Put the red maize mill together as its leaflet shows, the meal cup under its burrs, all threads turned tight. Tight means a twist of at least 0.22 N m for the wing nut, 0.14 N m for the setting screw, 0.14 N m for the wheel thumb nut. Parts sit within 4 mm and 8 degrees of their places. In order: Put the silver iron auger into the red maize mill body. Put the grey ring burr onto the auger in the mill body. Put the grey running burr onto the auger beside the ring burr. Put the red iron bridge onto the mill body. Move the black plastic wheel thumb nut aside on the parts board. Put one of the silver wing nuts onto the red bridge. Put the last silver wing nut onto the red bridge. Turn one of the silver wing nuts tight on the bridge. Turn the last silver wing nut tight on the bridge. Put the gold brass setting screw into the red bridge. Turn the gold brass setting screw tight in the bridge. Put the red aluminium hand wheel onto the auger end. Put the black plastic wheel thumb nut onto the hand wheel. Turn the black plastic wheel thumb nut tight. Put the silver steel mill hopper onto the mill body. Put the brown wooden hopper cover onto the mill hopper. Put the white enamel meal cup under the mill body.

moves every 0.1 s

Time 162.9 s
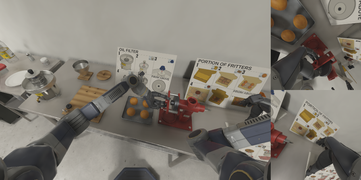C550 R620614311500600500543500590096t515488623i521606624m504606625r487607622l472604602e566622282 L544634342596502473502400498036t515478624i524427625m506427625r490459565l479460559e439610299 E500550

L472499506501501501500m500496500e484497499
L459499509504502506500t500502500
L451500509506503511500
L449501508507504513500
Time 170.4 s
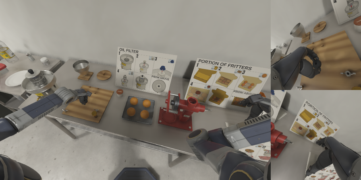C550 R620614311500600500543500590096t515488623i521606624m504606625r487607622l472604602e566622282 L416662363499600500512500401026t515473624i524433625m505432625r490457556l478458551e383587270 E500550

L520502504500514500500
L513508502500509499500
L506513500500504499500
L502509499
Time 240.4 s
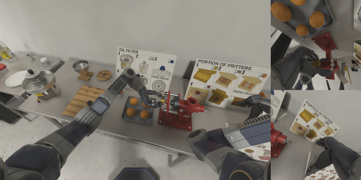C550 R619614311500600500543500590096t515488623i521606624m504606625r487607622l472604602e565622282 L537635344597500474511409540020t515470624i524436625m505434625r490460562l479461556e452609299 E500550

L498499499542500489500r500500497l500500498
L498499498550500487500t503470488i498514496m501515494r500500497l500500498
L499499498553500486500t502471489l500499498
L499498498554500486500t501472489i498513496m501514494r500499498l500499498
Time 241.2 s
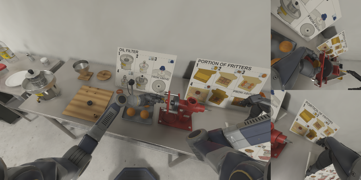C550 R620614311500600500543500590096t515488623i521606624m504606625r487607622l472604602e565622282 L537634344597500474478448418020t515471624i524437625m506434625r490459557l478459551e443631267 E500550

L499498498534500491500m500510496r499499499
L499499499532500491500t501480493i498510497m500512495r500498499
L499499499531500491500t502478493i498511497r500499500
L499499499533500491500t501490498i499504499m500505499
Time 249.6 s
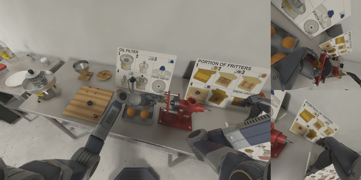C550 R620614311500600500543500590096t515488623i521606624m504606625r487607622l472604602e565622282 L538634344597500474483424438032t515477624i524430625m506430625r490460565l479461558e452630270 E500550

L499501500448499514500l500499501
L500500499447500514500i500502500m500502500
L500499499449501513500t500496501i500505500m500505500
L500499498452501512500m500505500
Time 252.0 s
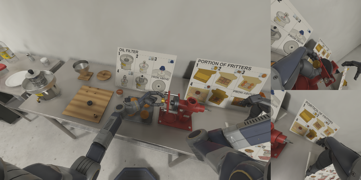C550 R620614311500600500543500590096t515488623i521606624m504606625r487607622l472604602e565622282 L538634343597500474474505404030t516476624i524432625m506429625r491461560l479461554e452633260 E500550

L499498500467500508500r500499504l500500503
L499499501466500508500i499499500l500500503
L500500500464500509500r500500502l500500503
L499500500462500511500i500499500r500500502
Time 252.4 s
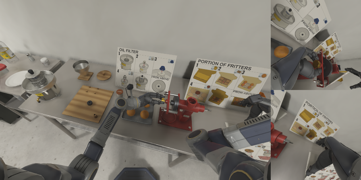C550 R620614311500600500543500590096t515488623i521606624m504606625r487607622l472604602e565622282 L538634344597499474477453415032t515477624i523431625m506429626r491460564l478461558e450632262 E500550

L499500500458500512500l501500502
L499500501453500513500
L499501500448500513500
L500500500447500514500
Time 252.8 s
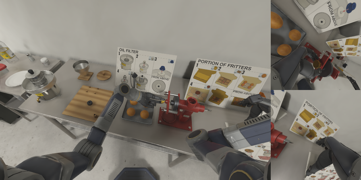C550 R620614311500600500543500590096t515488623i521606624m504606625r487607622l472604602e565622282 L538635344597500475491406466033t515477624i524430626m506429626r491460566l479461559e453626277 E500550

L500500499448500514500t500495500i500506500m500506500
L500499498451500513500
L499499498457501510500t500495500i500506500m500506500
L500498498475501506500t500496499i499502499m500502499
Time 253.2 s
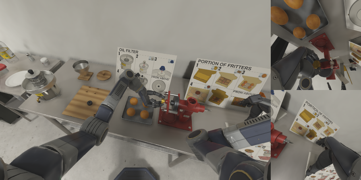C550 R620614311500600500543500590096t515488623i521606624m504606625r487607622l472604602e565622282 L538635344597500474510408538024t515474625i524435626m506434626r491460566l479461560e460613295 E500550

Lt502484495i499506497m499508496r499500498l500500498
Lt503473490i498512495m499514493r499500497
Lt504470488i498515495m499517492r500500497l500500497
L498499498505500498500t503470488i497516495m500517493r500500497
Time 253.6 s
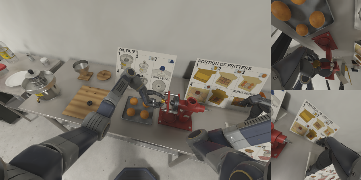C550 R619614311500600500543500590096t515488623i521606624m504606625r487607622l472604602e565622282 L538635344597501474512411543020t516470624i524436624m506434625r490460563l479461557e461611296 E500550

L498499498522500494500r500500497l501499498
L499499499540500490500r500500497l501499498
L499498499549500487500i498515495r500500497l500499498
L499498498551500486500t502472489i498514495m499516493l500500498
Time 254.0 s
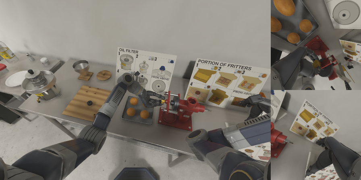C550 R619614311500600500543500590096t515488623i521606624m504606625r487607622l472604602e565622282 L538635344597501474502400504020t516471624i523437625m506435625r490460560l479460555e456622284 E500550

L499498499552500486500t501473490m499515494r500499497l500500498
L499498499552500486500t501474491i498513496l500499498
L499498498548500487500t501475491m500514494l500499498
L499498498543500488500i498512496r500499499
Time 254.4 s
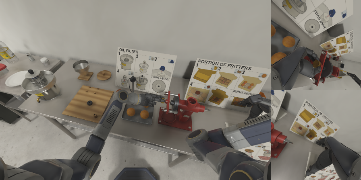C550 R620614311500600500543500590096t515488623i521606624m504606625r487607622l472604602e565622282 L538634344597501474481434427020t516470624i524436625m506434625r490459557l478459552e452631266 E500550

L499498498539500489500t501477492m500514494
L499499498536500490500t501478492i498511496r499498499
L499499498534500490500m500513494
L499499498533500491500t501483495i499508498m500510496r500499500
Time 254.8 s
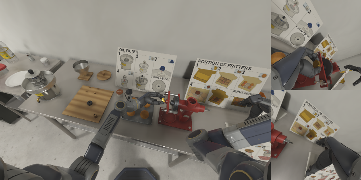C550 R620614311500600500543500590096t515488623i521606624m504606625r487607622l472604602e565622282 L538634343596500474474480405020t515471624i524437625m506434625r490458556l478459551e451633259 E500550

L499499498534500491500t500494499i500503500m500504499r500501500
L499499498535500491500t500501500i500499500m500499500r501501500
L499499499531499491500t500502500i500498500m500498500r500501500
L499499499506499498500t500502500i499496500m500497500
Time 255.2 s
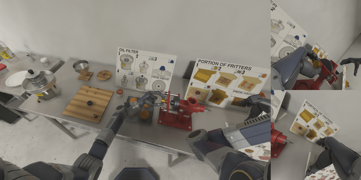C550 R620614311500600500543500590096t515488623i521606624m504606625r487607622l472604602e565622282 L538634343597500474476536410025t516473624i524435625m506433626r490458556l478459551e455632263 E500550

L499499499479500506500t500503500i500496500m500496500
L499499499467500509500m500497500
L499499499466500509500t500502500m500499500r500501502l500501501
L499499500467500508500i500499500r500501504l501503503
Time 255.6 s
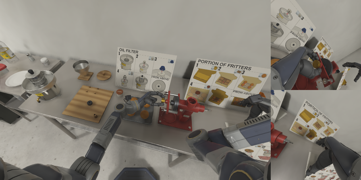C550 R620614311500600500543500590096t515488623i521606624m504606625r487607622l472604602e565622282 L538634343597500474474495404031t515476624i524431625m506429626r490459557l478459551e451633260 E500550

L499499501467500508500i500499500l501502505
L499499500465500509500i500499500r500500506l500501503
L499500500462500510500i500499500l500500502
L499500500459499511500r500500504l500500502
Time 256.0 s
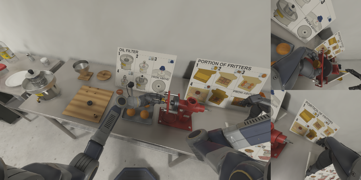C550 R620614311500600500543500590096t515488623i521606624m504606625r487607622l472604602e565622282 L538634344597500474478444420032t515477624i524430625m506429626r490460563l478461556e451632264 E500550

L499500500454500512500
L500500500450500513500r500500502l501500502
L500500500447500514500
L500500499447501514500t500495500i500504500m500505500l500500502
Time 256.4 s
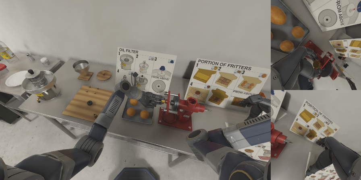C550 R620614311500600500543500590096t515488623i521606624m504606625r487607622l472604602e565622282 L538635344597500475495402480032t515477624i524430625m506429626r490460566l479461558e455625281 E500550

L499499499450501513500
L499499499455500511500t500495500i500504500m500506500
L500499498486500503500t500501500i500504500m500501500
L500498498524501494500t501490497i499503499m500506497r500500499l500500499
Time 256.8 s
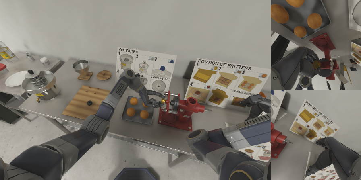C550 R620614311500600500543500590096t515488623i521606624m504606625r487607622l472604602e565622282 L538635344597500475509407536025t515473625i524434625m506433626r490460566l478461559e460614293 E500550

L499498498545501488500t502478493i499508497m500512495r500500497l501499498
L499497498551500486500t502467487i498513495m499516493l501499497
L499498498553500486500i498514495m499516493r500500497
L499498498554500486500m499517492r500500497l500500498
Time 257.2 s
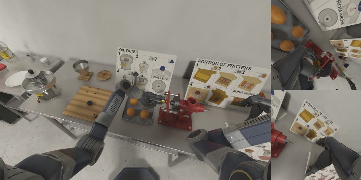C550 R620614311500600500543500590096t515488623i521606624m504606625r487607622l472604602e565622282 L538634344597500474490408462019t518470624i524437624m505434625r490460563l479460557e454627276 E500550

L498499498550500487500r500500497l500500498
L499499497544500488500t500471488m501518493r500500497l500500498
L499499498540499489500
L499500498537499489500t499471488r500499497l500499498
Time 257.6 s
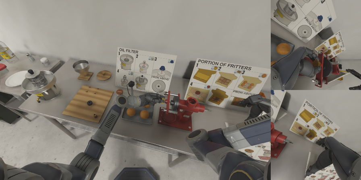C550 R620614311500600500543500590096t515488623i521606624m504606625r487607622l472604602e565622282 L538634344596501474477456413019t517469624i524437624m506434625r490460560l479460554e451632262 E500550

L499500498535500490500
L499500498533500491500t499476491i498510497m499516494
L499500499534500491500t500489497i499505499m500507498r500501500
L499500499535500491500t501500500i500499500m501500500r500501501l500501501
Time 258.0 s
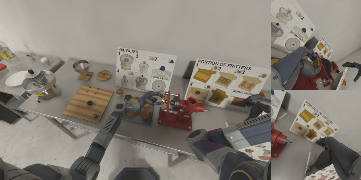C550 R620614311500600500543500590096t515488623i521606624m504606625r487607622l472604602e565622282 L538634343596500474474508404020t516470624i524437624m506434626r491459558l479459553e452633260 E500550

L499500499534499491500t500501500i500498500m500498500
L499500499514499496500t500502500i500497500m500497500r500500501
L499500499486500503500t499503500i500496500m500496500
L499499499470500508500t499502499i500497500m500497500
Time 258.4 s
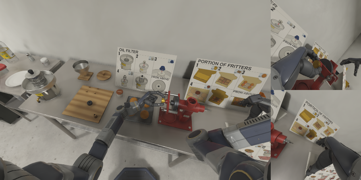C550 R620614311500600500543500590096t515488623i521606624m504606625r487607622l472604602e565622282 L538634343597500474475526407027t517474624i524434625m506430626r491460559l478460554e454632261 E500550

L499498499466500509500i500499500
L499498500466500509500t499502500i500499501r500500502l500500502
L499499501467500508500i500499501m500501500l500500503
L499499501466500509500t499501501i500498501l500500503
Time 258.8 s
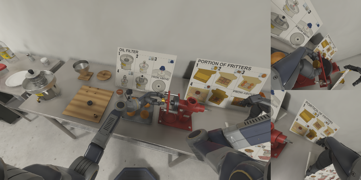C550 R620614311500600500543500590096t515488623i521606624m504606625r487607622l472604602e565622282 L538634344597500474475474407031t516476624i524431625m506429626r491460561l478460555e451633260 E500550

L500499500463500510500i500499500r500500502l500500503
L499500500461499511500t499500500i500499500
L499501500456500512500r499500502
L499500500450500513500r499500502l501500501
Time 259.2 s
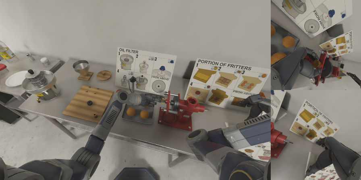C550 R620614311500600500543500590096t515488623i521606624m504606625r487607622l472604602e565622282 L538634344597500474484422439032t515476624i524430626m506430626r490460563l478460558e452630270 E500550

L499500500447500513500r500500502
L500500499447500514500t500498500i500503500m500504500r500500503l501501501
L500500499449501513500t500495500i500506500m500506499
L500499498452501512500m500506499
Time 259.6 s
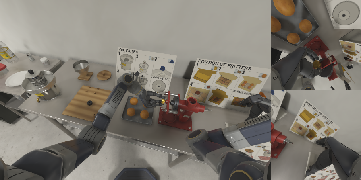C550 R620614311500600500543500590096t515488623i521606624m504606625r487607622l472604602e565622282 L538635344597500475504401513027t515475624i524433626m506433626r490460566l479461559e458619289 E500550

L500498498464500509500t500499500i500504500m500504500
L499498498483500504500t501489497i499505498m500506498r500500499l500500499
Lt502477492i498510496m499512494r500500497l500500498
Lt503468487i498515494m499518491l501500497
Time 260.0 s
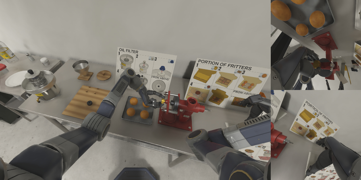C550 R619614311500600500543500590096t515488623i521606624m504606625r487607622l472604602e565622281 L538635344597500475512411544022t515472624i524436625m507434626r490460566l479461559e461611296 E500550

Lt503470488m499517492r500500497
L499499498512500497500i497515495m499518493r500500497l501499497
L499499499531500492500r500500497
L499498498544500489500r500500497l500500498
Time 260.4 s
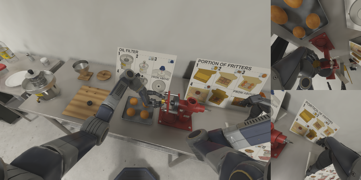C550 R619614311500600500543500590096t515488623i521606624m504606625r487607622l472604602e565622282 L538635344597500474506403524020t516471624i523437625m506435625r490460561l479460555e459616291 E500550

L499498498550500487500t501472489i498514495m500516493r500499497l500500498
L499498498553500486500t500474490i499513495m500515493l500500498
L499498498553500486500t499475491i499513496r500499498l500499498
L499498498551500486500t499476491i498512496m499514494r500499498
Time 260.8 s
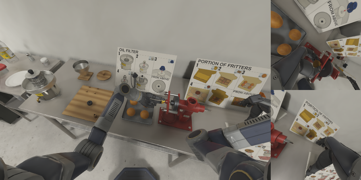C550 R620614311500600500543500590096t515488623i521606624m504606625r487607622l472604602e565622282 L538634344597500474487415449020t517471624i524437625m506435625r490459558l479460553e453629272 E500550

L499498498546500488500t499477492l500499499
L499498498541500489500t499478492i498511496m500514494r499499499l500499499
L499499498538500489500r499499499
L499499498535500490500r500499499l500499499
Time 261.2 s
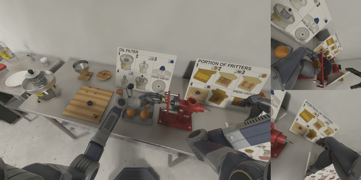C550 R620614311500600500543500590096t515488623i521606624m504606625r487607622l472604602e565622282 L538634343596500474475465409020t515471624i524437625m506434625r490458556l478459551e451633261 E500550

L499499498534499491500
L499500498534499490500t500487496i499506498m500509497
L499500498534500490500t500499500i500501500m500501500l500501501
L499500498535500491500t500501500i500498500m500499500
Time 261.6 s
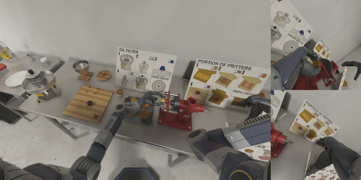C550 R620614311500600500543500590096t515488623i521606624m504606625r487607622l472604602e565622282 L538634343597500474474511404021t515471624i524437625m506434626r490458556l478458551e453633261 E500550

L499499499522499494500t500502500i500497500m500497500r499500500
L500499499494500502500t500503500i500496500m500497500
L500500499473500507500t500503500m500497500
L499499499466500509500
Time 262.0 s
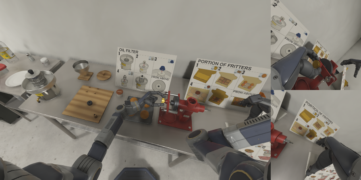C550 R620614311500600500543500590096t515488623i521606624m504606625r487607622l472604602e565622282 L538634343597500474474517405029t516475624i524433625m506430626r489458556l478459552e453633260 E500550

L498499500466500509500t500502500i500498500r500501504l501501503
L498499501467499509500
L499499500466500508500i499498500r501501507
L500499500464500509500l501502503
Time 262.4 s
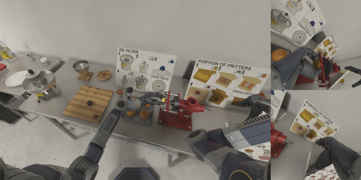C550 R620614311500600500543500590096t515488623i521606624m504606625r487607622l472604602e565622282 L538634343597500474475465410032t515477624i524431625m506429626r490459561l478460554e451633261 E500550

L499500501462500510500r500500503l501502503
L499500501458500511500r500500502
L499500500452500513500r500500502l500500502
L499500500448500514500
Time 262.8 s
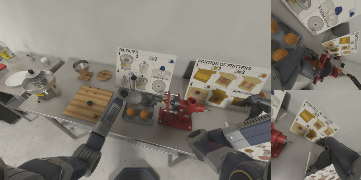C550 R620614311500600500543500590096t515488623i521606624m504606625r487607622l472604602e565622282 L538634344597500474486415450032t515477624i523430625m506429626r490459565l479462558e453629273 E500550

L500500499447500514500
L500500499448500514500t500496501i500503501m500506500l500499501
L500499498451501513500
L500498498465501508500t500496500i500504500m500506499
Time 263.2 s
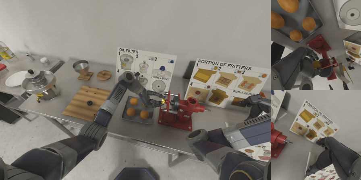C550 R620614311500600500543500590096t515488623i521606624m504606625r487607622l472604602e565622282 L538635344597501475507403525027t516474625i523432626m506433626r490459566l479461559e459616292 E500550

L500498498501500499500m500502499
L499498499534500491500t501486496i500507498m500508497r500500499l500500499
L498498498549500487500t502478493i499510497m500512495r500500497l501500497
L499498498553500486500t501477492i499510497m500513495
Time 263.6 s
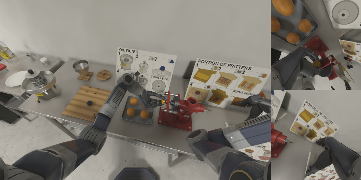C550 R619614311500600500543500590096t515488623i521606624m504606625r487607622l472604602e565622282 L538635344597500474498400493021t517471624i524436625m506434625r490459564l479461558e456622284 E500550

L499498499553500486500t500475491i498511496m499514494r500500497l501499497
L499498499552500486500t500473489i498513495m499516493r500500497
L498498499548500487500t501470487i498514495m499517492l500500498
L498498498543500488500t501470488r500500497l500500498
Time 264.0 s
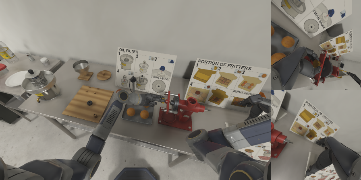C550 R620614311500600500543500590096t515488623i521606624m504606625r487607622l472604602e565622282 L538634344596500473480435426020t517470624i524436624m505434625r490459561l479460555e452631266 E500550

L498499498539499489500t501471488l500500498
L498499499535499490500r499499497l500499498
L499499499534500491500
L499499499533500491500t500480493i498509497m501512495r500500499
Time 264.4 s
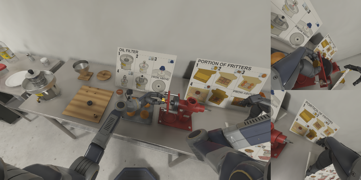C550 R620614311500600500543500590096t515488623i521606624m504606625r487607622l472604602e565622282 L538634343596501474474481405019t517470624i524437624m505434625r490459558l479460552e451633260 E500550

L498500499534499490500t500494498i499502499m500504499r501501501l500501501
L498500499535500490500t500501500i500499500m500499500
L498499499529499492500t500502500i500498500m500498500r500500501
L499499499503499499500t499502500i500497500m500496500
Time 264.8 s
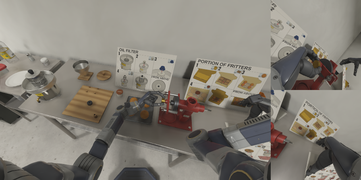C550 R620614311500600500543500590096t515488623i521606624m504606625r487607622l472604602e565622282 L538634343597500474475532409023t517472624i524435624m505433625r491460559l478461553e455632263 E500550

L499500499478500506500t499502500
L499499499467500509500m500498500
L499498499466500509500t500502500r500500501l500500501
L499499500467500508500t499502500i500498501m501500500r500500502l500500503
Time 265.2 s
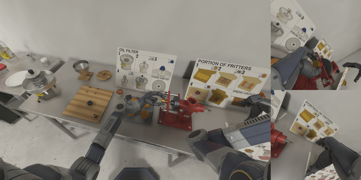C550 R620614311500600500543500590096t515488623i521606624m504606625r487607622l472604602e565622282 L538634343597500474474494404029t517475624i524433624m505430625r491459559l478461553e452633260 E500550

L499499500466500508500
L500499500464500509500t499501500i500498500m501500500r500500502l500500503
L500500500462500510500i500499500r500500502l500500503
L499500501459500511500
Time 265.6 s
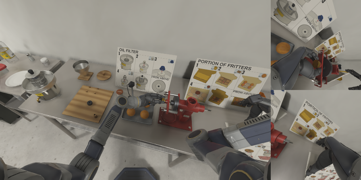C550 R620614311500600500543500590096t515488623i521606624m504606625r487607622l472604602e565622282 L539634343597500474477449417031t516476624i524431625m506430625r491459562l478461557e451632264 E500550

L499500501454500513500r500500502l501500502
L499501500449500514500
L499501499447500514500r499500502
L499500499448500513500t499496500i500505500m500505500r499500502
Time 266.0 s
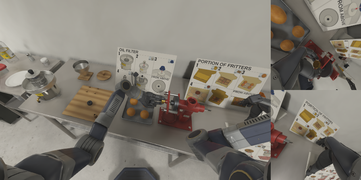C550 R620614311500600500543500590096t515488623i521606624m504606625r487607622l472604602e565622282 L538635344597500475496402482031t516476624i524430625m506430625r490459564l479461559e455624281 E500550

L500499499450501513500r500500502
L500499498455501512500i500505500m500505500
L500498497472501507500t501497499i500501499m500502499
L499498498490500502500t502484496i499506498m500508497r500500498l500500498
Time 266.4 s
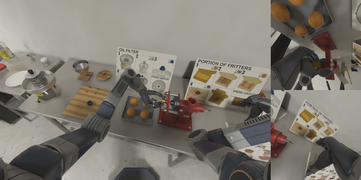C550 R619614311500600500543500590096t515488623i521606624m504606625r487607622l472604602e565622282 L538635344597501474512410542024t515474624i524435625m506434626r490460566l479461559e462611296 E500550

Lt503472490i498512496m500513494r500500497
Lt503472490i498514496m499515494l501500497
L499499498502500499500t502479493i498510497m499512495r500500497
L499499499518500495500t502476491i498512496m499514494r500500497l501499498
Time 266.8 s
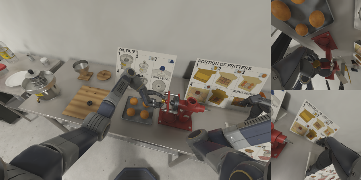C550 R619614311500600500543500590096t515488623i521606624m504606625r487607622l472604602e565622282 L538635344597500475511410543021t515471624i524436625m506434625r490460562l479461556e462611296 E500550

L499499499537500490500t503472489i498514495m500516493r500500497l500500498
L499499498548500487500t502476491i498511496m500513494r500500497l500500498
L499498498552500487500t502478492i498510497m500512495l500500498
L499498499553500486500t502475490i498512496m499514494r500499497l500499498
